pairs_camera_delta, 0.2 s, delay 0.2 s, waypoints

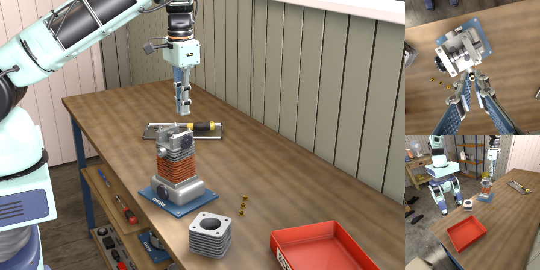R -53 -76 1207, 2 91 42, -51 -35 79, 9. Base. Camera 680, -3 -91 -41

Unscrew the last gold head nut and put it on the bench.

position x=+39 y=+2 z=-5 rotation rx=+0.7 ry=+35.4 rz=+15.8 grip=-9 | base forward=+0 left=+0 turn_left=+0.0
